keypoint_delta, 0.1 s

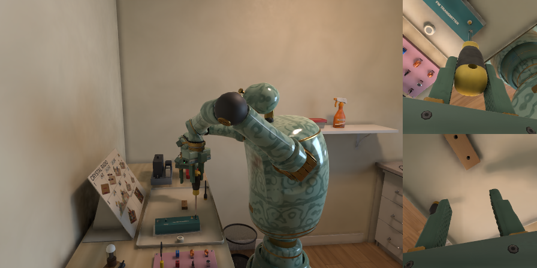R -70 491 1200, 0 100 0, -97 0 24, 48. L -19 376 953, 0 100 -1, 75 1 66, 32. Base. Camera 605, 0 20 98, 100 0 0

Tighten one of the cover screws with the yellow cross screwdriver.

R500500500 L502500501475499509522499493
